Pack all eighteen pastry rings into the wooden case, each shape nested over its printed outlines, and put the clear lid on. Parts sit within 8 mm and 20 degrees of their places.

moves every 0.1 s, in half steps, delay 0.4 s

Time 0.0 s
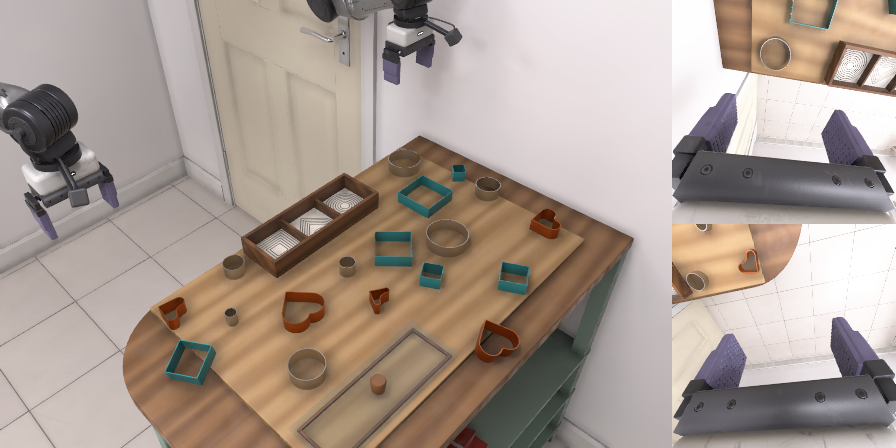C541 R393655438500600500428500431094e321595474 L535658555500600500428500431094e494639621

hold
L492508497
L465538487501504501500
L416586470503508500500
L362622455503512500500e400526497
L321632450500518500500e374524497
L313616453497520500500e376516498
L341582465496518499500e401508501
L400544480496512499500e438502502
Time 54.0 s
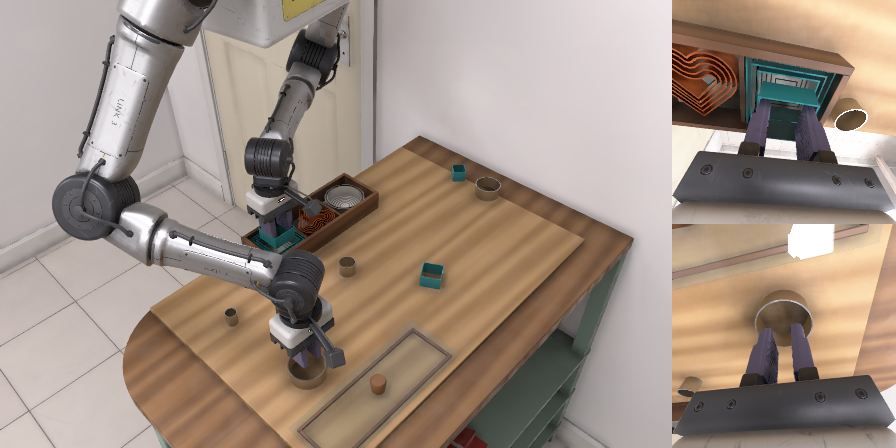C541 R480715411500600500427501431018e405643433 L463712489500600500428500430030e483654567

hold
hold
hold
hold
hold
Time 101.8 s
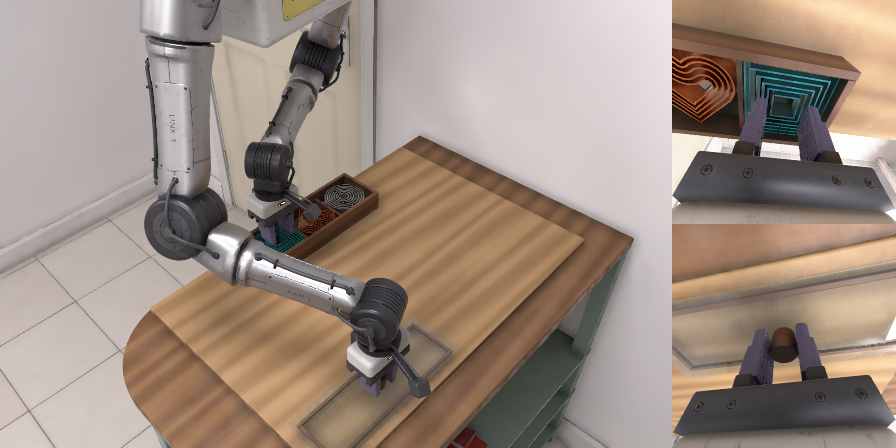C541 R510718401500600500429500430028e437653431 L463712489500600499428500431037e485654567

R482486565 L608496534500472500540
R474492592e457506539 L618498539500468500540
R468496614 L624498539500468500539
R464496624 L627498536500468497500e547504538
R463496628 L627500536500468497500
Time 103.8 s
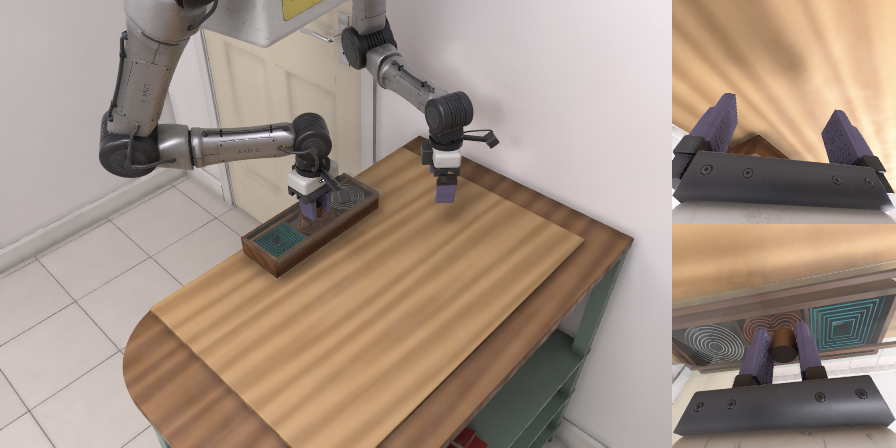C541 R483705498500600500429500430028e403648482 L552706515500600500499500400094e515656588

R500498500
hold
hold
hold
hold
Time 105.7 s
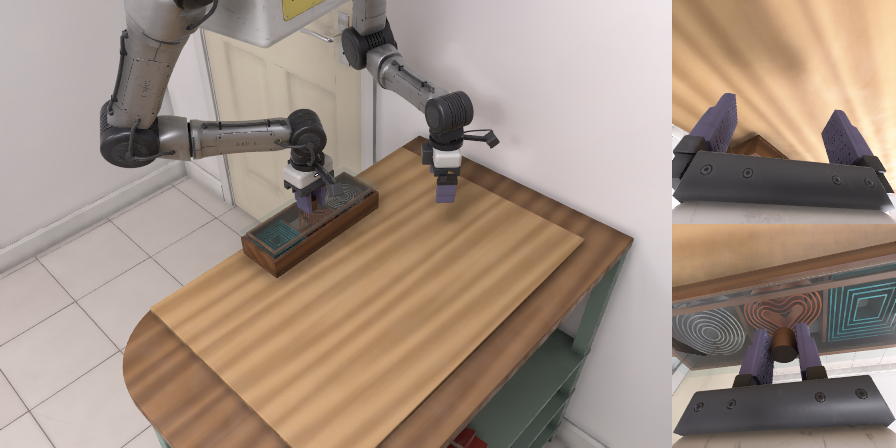C541 R480710506500600500429500430028e403647486 L552706515500600500499500400094e515656588

R500504500
R500506500500500500516
hold
hold
hold
hold
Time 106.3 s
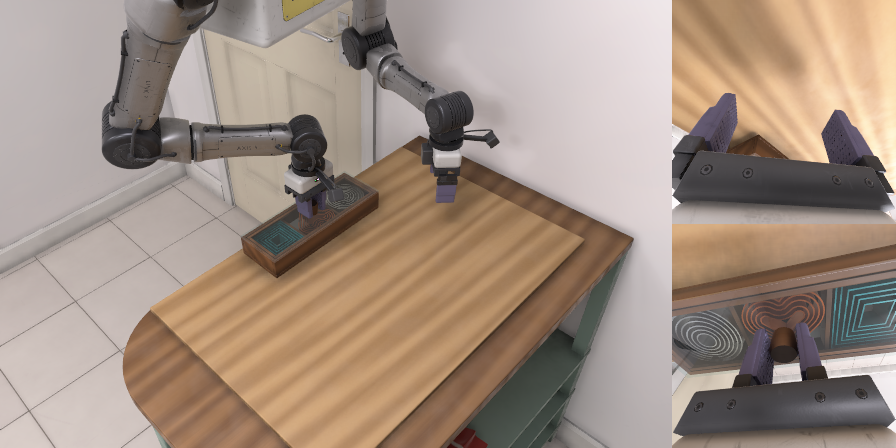C541 R481712506500600500429500430028e404647486 L552706515500600500499500400094e515656588

hold
R500492500
R500482500
R500468500
R500452500
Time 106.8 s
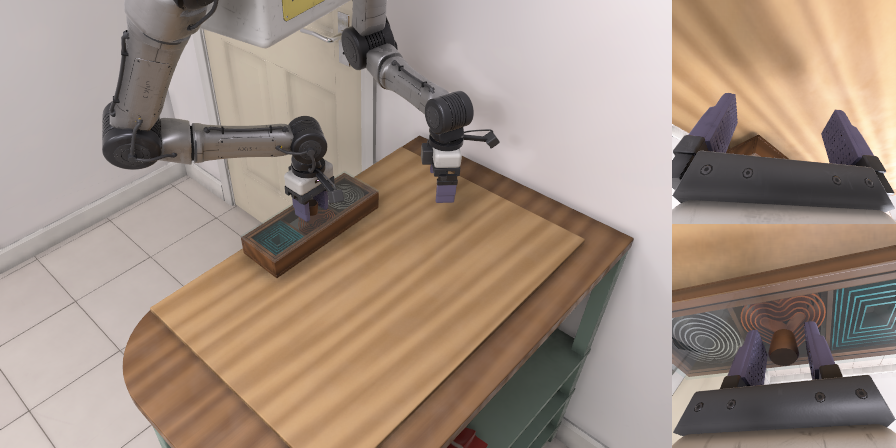C541 R481713506500600500429500430044e404647486 L552706515500600500499500400094e515656588

R493444493
R480442483e473486487
R467444466500500500540
R454446453500500500540
R454450455500500500540
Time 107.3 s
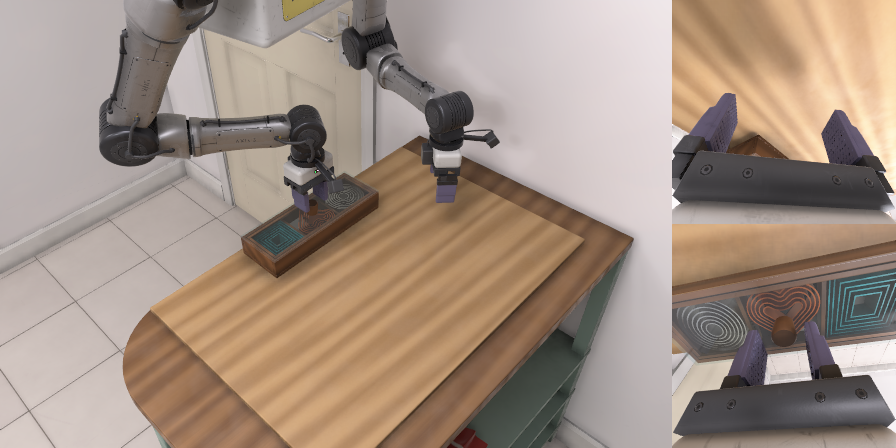C541 R481705506500600500429500430044e402646487 L552706515500600500499500400094e515656588

R467452468499500501540
R483464483499500501540
R494482494500500500537
hold
hold
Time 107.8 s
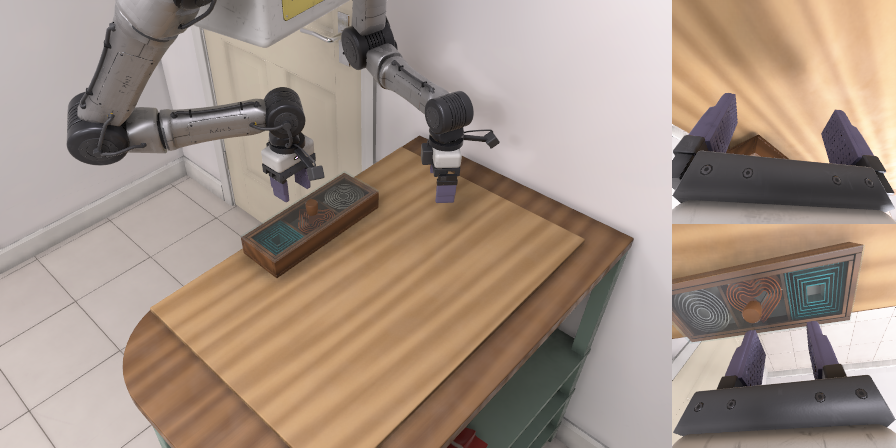C541 R471691497500600501429501430052e392641481 L551706515500600500499500400094e515656588

hold
R503500500
hold
hold
hold
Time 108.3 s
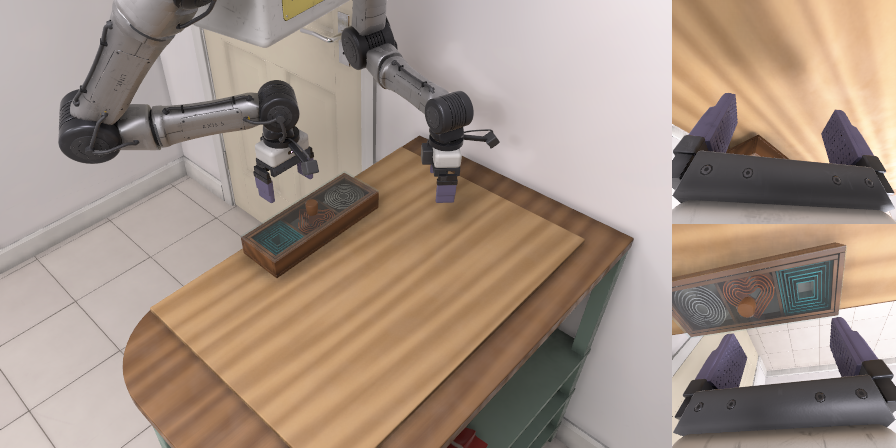C541 R470687496500600500429500430094e389639479 L552706515500600500499500400094e515656588

hold
hold
hold
hold
hold
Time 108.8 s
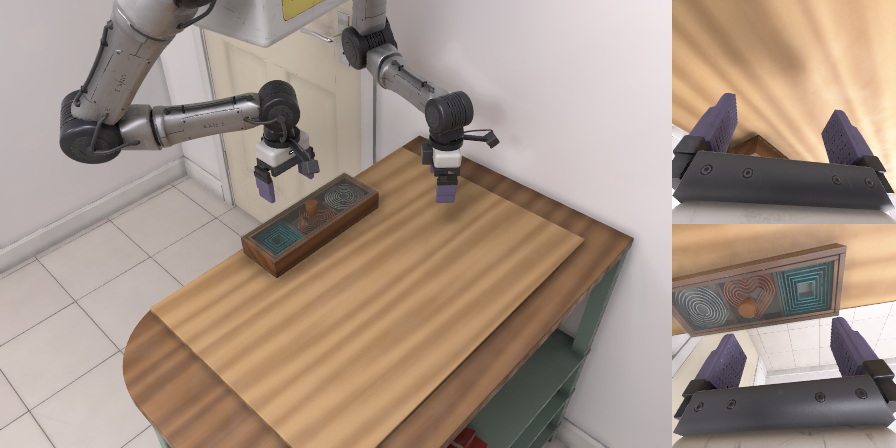C541 R470687495500600500429500430094e390639480 L552706515500600500499500400094e515656588

hold
hold
hold
hold
hold
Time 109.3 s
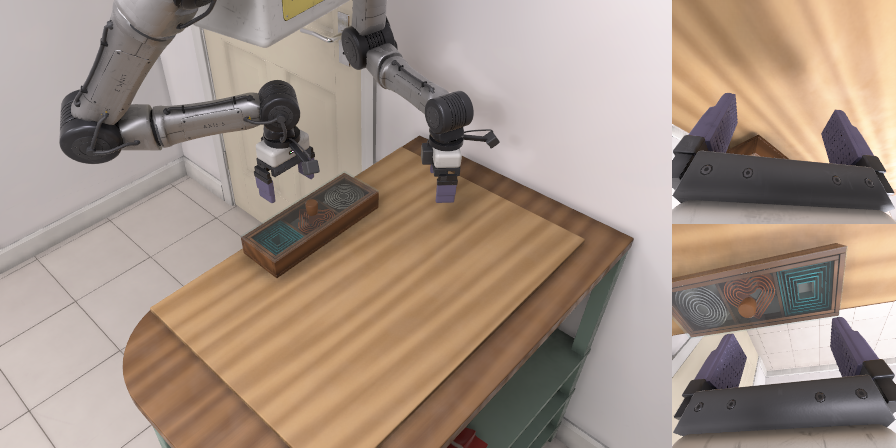C541 R470687495500600500429500430094e390639480 L552706515500600500499500400094e515656588

done
